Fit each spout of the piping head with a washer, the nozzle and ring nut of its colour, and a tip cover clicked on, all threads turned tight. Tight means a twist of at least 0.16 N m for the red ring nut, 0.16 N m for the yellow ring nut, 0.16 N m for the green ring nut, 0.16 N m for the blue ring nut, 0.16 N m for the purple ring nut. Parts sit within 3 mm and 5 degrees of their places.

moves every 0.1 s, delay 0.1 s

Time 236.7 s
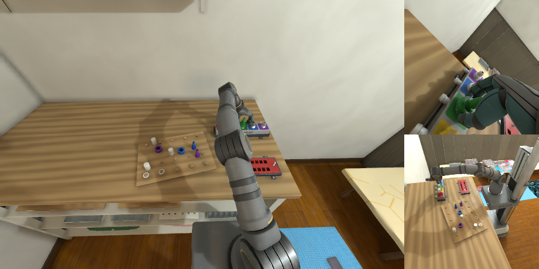C546 R554629394500600501600500491028t511518605i520558605m505559605e522581314

R500499499499471500500t502499499i500503500m500502499
R500499499499450500500t502499500i500503500m500502500
R500500499500437500500t501497500i500504500m500504500
R500501498500430500500t500497500
R499501498500427500500t500497500
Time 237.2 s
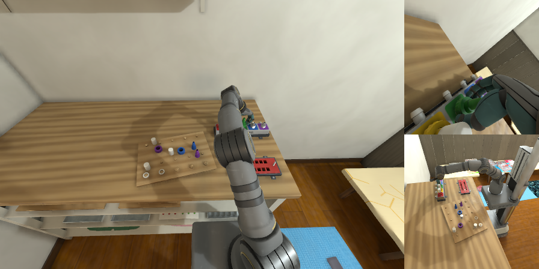C546 R554629394499600500594501535035t514514605i520562605m505562605e520573307

R499501499500427500500t500499500
R499500499501428500500t499500500i500501500
R500499500501429500500t499501500
R501497500502430500500m501501500
R502496502502429500500
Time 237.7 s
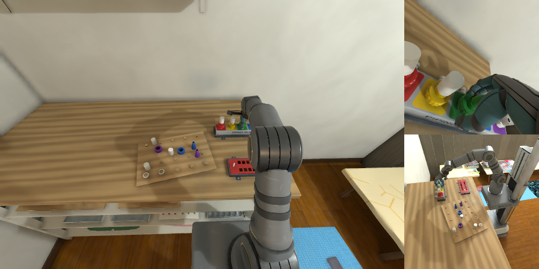C546 R553631394500600498526502597038t513513604i520564605m505564605e535559296

R502495502502428501500
R501496502502427502500t500505500i500496500m500495500
R501496502502426503500
R502497501501434503500t500505500i500496500m500495500
R503498500501454503500t500505500i500496500m500495500
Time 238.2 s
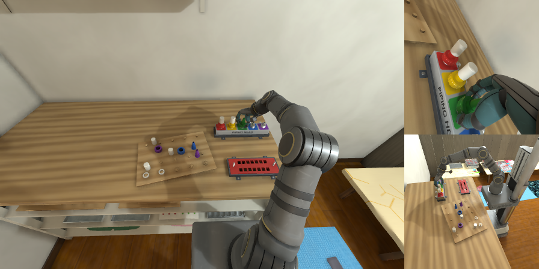C546 R553630394502600499437502578032t513517605i520561605m505561605e556564299

Rt499500500i500496500m500495500
Rt499501499i499500500m500499499
Rt499508498i499497499m500496498
Rt500516496i499494499m500493497
Rt501519495i499491498m500490496
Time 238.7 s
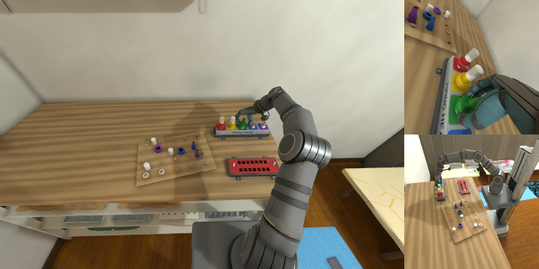C546 R553629394500600500417500555029t513518604i520560605m505560605e562573306

R501499500500508500500
R500499500500527500500t501517496i499490498m499489497
R500499500499548500500
R500500500499564500500i499491498
R501500499500571500500m500491497
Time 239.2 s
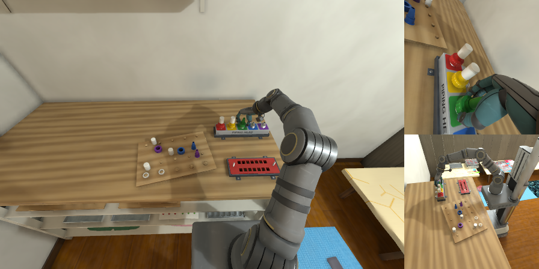C546 R553630394500600499436501577027t513519604i520558605m505558605e560568302

R501500499500572499500
R501500499501571499500
R501500499501570500500
R501500500501570500500
R501499500501572499500
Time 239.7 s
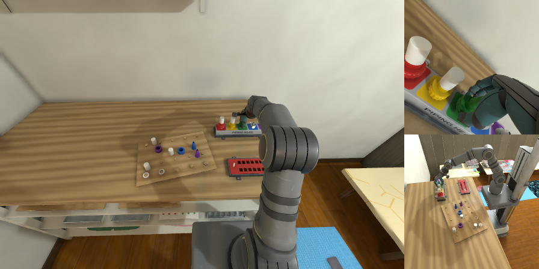C546 R553630394499600498523502597026t513520604i521559605m505559605e541558295

R501499500501573498500e441528523
R501499500501574497500
R501499500500574497500
R501498501500572497500
R500499500499568498500t502516496i498493498m500493498
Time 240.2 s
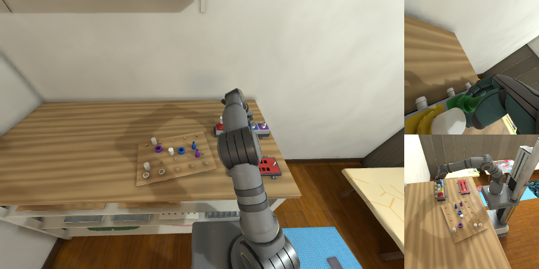C546 R554630394498600500593501538027t513518605i521558605m505558605e522567303

R500499499499551498500t501507498i499498499m500497499
R500500499499529499500t501501500i500501500m500501500
R500500499499498500500t502500500i501502500m500501500
R500500499499471500500t502499500i501503500m500502499
R500500499499450500500t502499500i500503500m500502500
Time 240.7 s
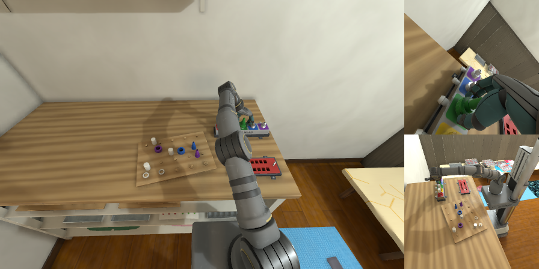C546 R554629394500600501600500491030t512516605i521559605m505559605e523584316

R499500498499437500500t501497500i500505501m500504500
R499501498500430500500i500503500
R499501498500427500500
R499502499500427500500i500501500m500502500
R499500499501428500500t499500500
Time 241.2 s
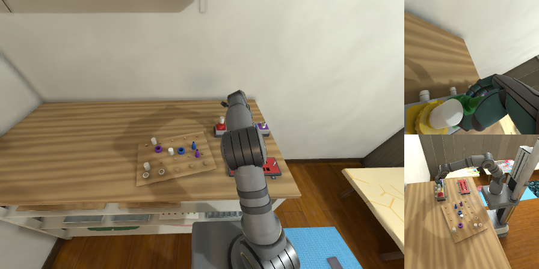C546 R554630394499600499574501568038t513513605i521563605m505563605e523565301

R500499500501429500500
R501497500502430500500t499501500i499501500
R502496501502429501500t500501500
R502496502502428501500
R501496502502427502500t500505500i500495500m500495500
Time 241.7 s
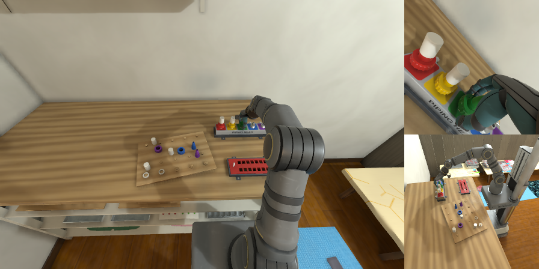C546 R553631393502600498490503599038t513514605i520565605m505565605e544558295

R501496502502426503500t500505500i500495500
R502497501501434503500t500505500i500495500m500495500
R503498500501454503500t500505500i500495500m500495500
R503499500t499500500i500495500m500495500
R502500500500490502500t500503499i500499499m500499499
